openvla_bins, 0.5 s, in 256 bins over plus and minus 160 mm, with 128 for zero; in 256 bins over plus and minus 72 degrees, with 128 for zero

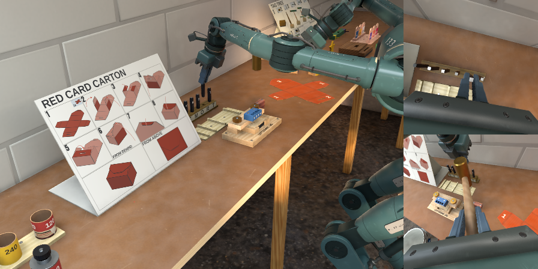R 305 -263 1362, -72 61 35, 3 -47 88, 23. L 6 -196 1414, -27 73 63, 58 -40 71, 8. Base. Camera 613, -4 -88 -47

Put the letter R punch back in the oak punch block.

128 128 128 128 128 128 0 130 146 136 129 128 128 17 128 128 128
